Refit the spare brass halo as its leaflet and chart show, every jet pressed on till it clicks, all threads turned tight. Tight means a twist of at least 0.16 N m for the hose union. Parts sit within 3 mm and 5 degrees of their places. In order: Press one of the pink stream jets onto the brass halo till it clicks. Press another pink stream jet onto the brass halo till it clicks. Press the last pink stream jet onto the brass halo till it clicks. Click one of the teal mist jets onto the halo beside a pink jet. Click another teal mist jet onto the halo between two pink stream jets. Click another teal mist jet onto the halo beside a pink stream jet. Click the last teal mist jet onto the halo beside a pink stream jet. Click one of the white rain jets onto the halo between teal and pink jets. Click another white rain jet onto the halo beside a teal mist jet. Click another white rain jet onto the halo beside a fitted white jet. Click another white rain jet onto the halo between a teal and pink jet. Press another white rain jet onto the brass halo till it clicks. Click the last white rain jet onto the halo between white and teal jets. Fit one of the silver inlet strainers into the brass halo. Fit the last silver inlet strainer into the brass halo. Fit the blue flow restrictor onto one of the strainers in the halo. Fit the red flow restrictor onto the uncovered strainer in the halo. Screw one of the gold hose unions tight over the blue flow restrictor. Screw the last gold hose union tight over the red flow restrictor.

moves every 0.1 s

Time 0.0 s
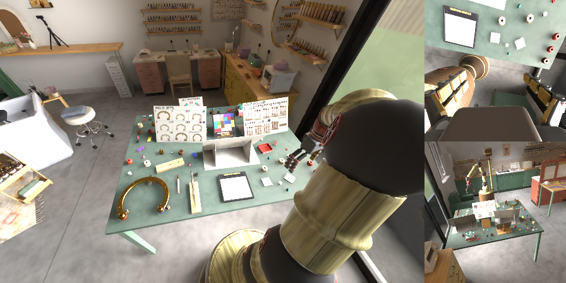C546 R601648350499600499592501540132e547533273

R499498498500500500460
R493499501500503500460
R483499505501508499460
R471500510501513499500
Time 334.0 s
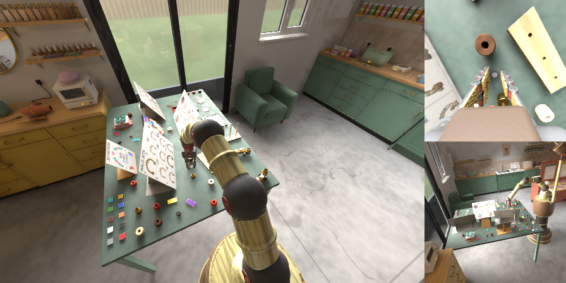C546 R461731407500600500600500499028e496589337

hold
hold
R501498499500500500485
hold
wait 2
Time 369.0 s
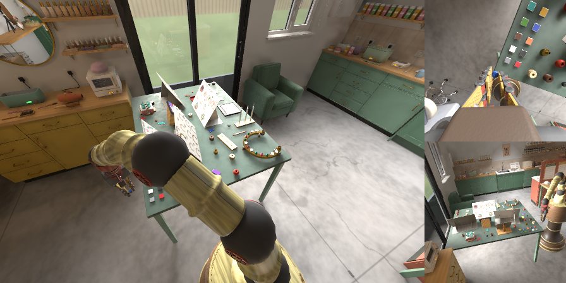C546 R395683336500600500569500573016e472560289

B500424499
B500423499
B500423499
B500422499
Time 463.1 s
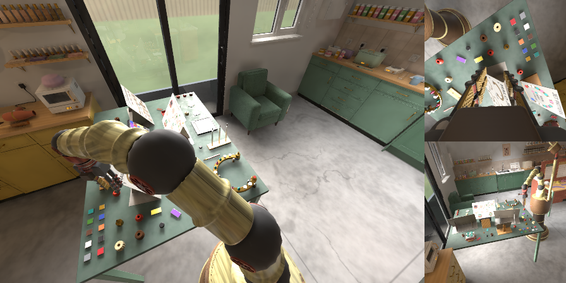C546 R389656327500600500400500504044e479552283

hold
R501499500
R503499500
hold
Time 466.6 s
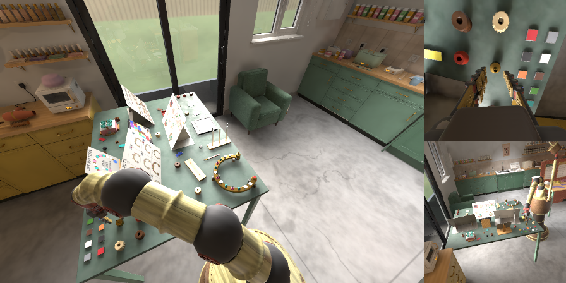C546 R370718315500600500416500446044e451586286

hold
hold
hold
R503507497
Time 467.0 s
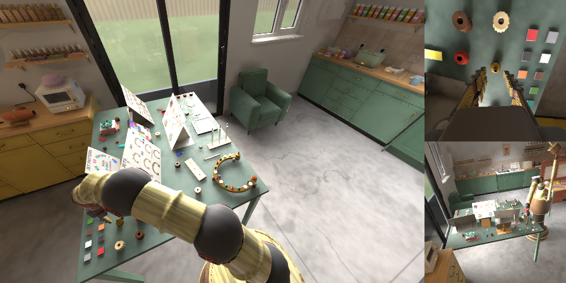C546 R370718315500600500416500446044e451586286

R504515494
R504519494
R502516497
R502515499
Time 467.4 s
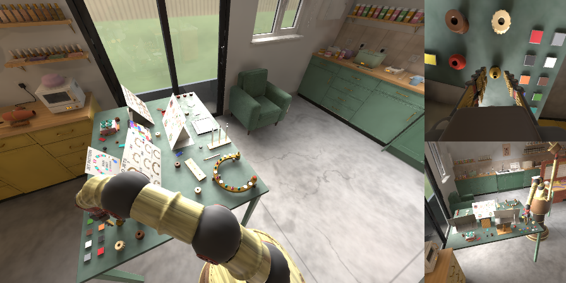C546 R371724313500600500416500446044e449589286

R502513500
R502509500
R501505500
hold
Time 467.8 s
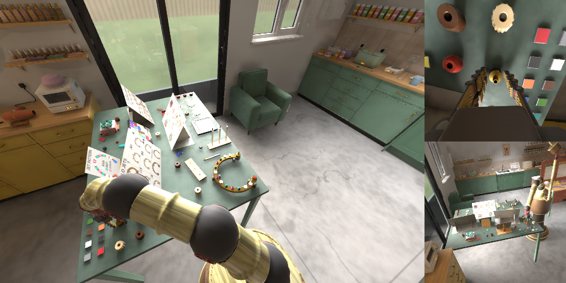C546 R371730313500600500416500446044e448593287

hold
hold
R502498499500500500460
R502498499500500500460
R501498499500500500460
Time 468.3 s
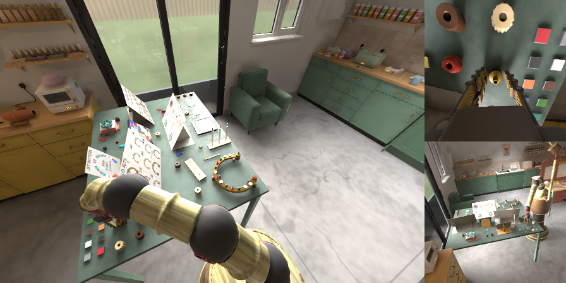C546 R371730313500600500416500446043e448593287

hold
R501498500500500501460
R502498500
hold
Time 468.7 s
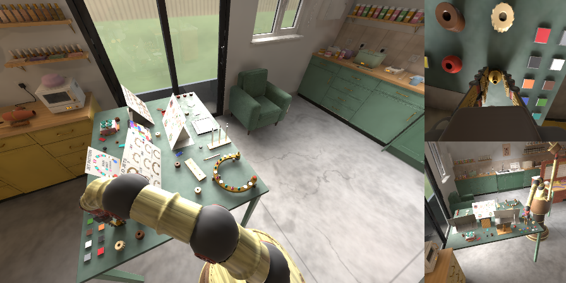C546 R371730314500600500416500446032e448592287

hold
hold
hold
R501492499
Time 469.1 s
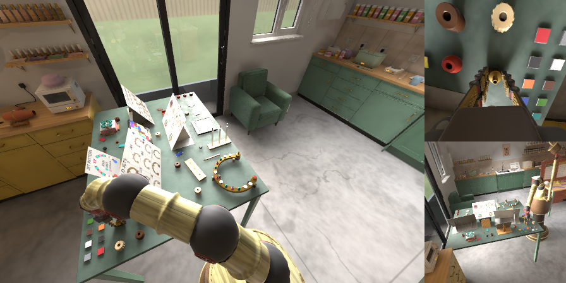C546 R371730314500600500416500446032e448592287

R501481499
R501467499
R501456500
R502450500
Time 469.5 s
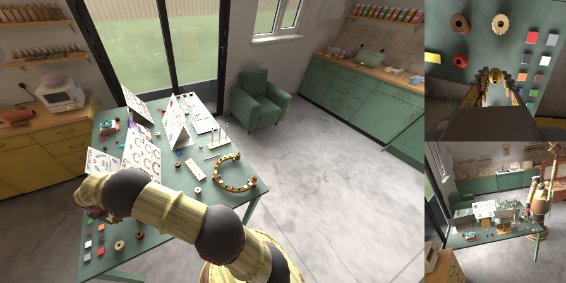C546 R371717313499600500416499446032e452585286

R503446500
R510447502500502499500
R522452507500504499500
R536464511500507499500
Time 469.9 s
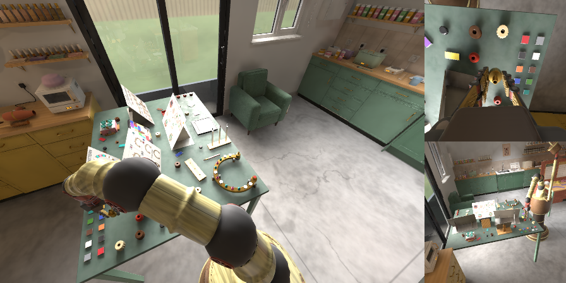C546 R377697316499600500414500449032e460572284

R548480515500509500500
R553492517500510500500
R554497517499510499500
R553498517500510499500
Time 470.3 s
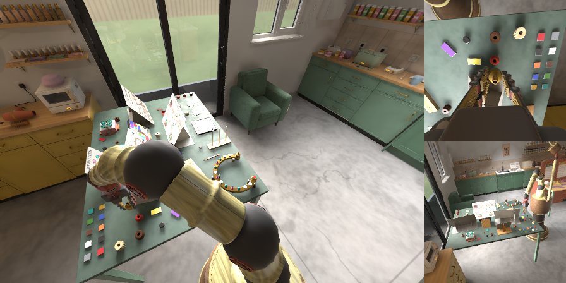C546 R398694322499600500407499463032e473561285

R554499517500510499500
R555498517500510499500
R555498517500510499500
R554498517500510499500
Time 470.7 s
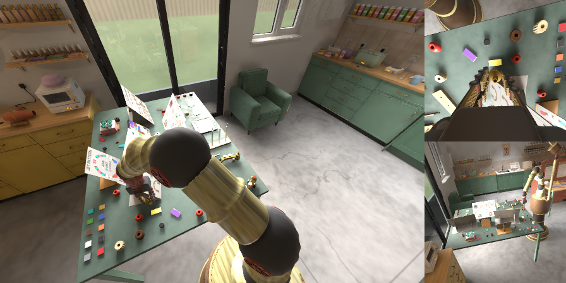C546 R417694329499600500403499475032e486555287

R554498517500510499500
R554498517501510499500
R554498517501510499500
R554498517500510499500
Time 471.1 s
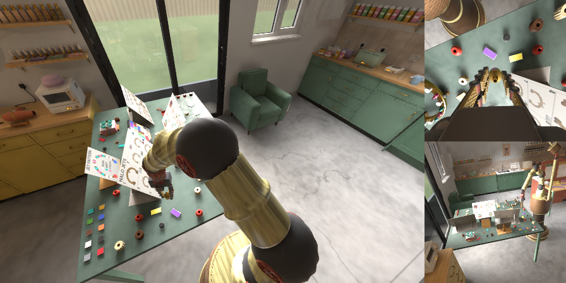C546 R442694337499600500400499491032e497550288

R554498518500510499500
R554499518500510499500
R554499517501510499500
R554498517501509499500
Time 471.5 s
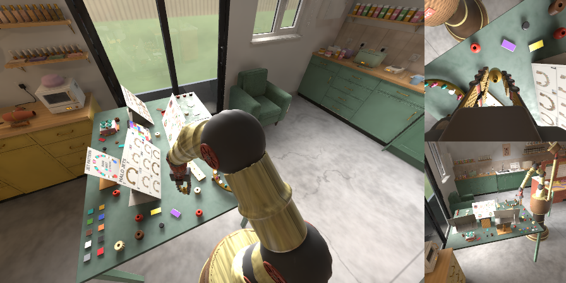C546 R464694344499600500400499506032e508547289

R554498518501509499500
R554498518500510499500
R555498518500510499500
R555499518501510499500
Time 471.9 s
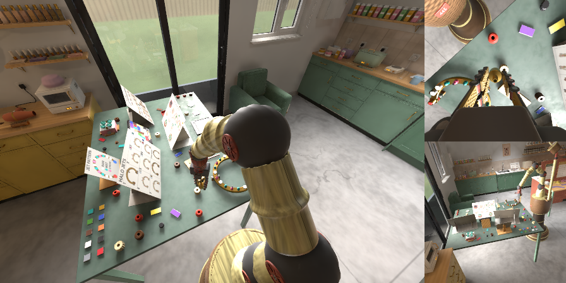C546 R486694351499600499402499520032e517545290

R554499518501510499500
R554498517500510499500
R554498518500510498500
R555499518500510498500
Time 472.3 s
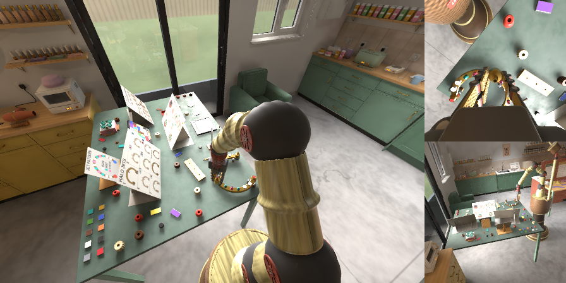C546 R505694357499600500405499532032e525545292

R555499518500510499500
R554498518501510499500
R554498518501510499500
R554498518501510498500
